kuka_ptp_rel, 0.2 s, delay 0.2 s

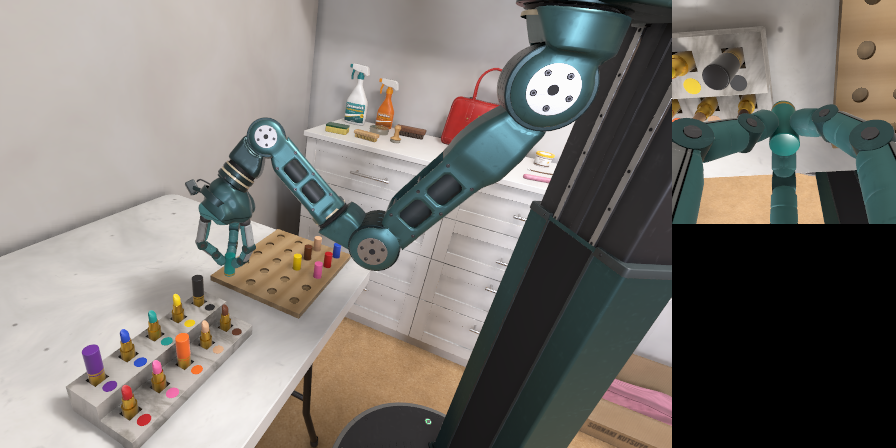R joints 22 26 105 28 -100 146, 516 -119 147, 0 0 -100, -91 -42 0, 14, tips 0 -14 151, 12 7 151, -15 9 152. Torso joints 632. Base. Camera 422 490 551, -15 -88 -46, -99 11 12

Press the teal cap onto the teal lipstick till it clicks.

PTP_REL {A1 -5.17, A2 4.33, A3 -5.32, A4 -3.01, A5 2.46, A6 3.25}
GRIP(14.1)
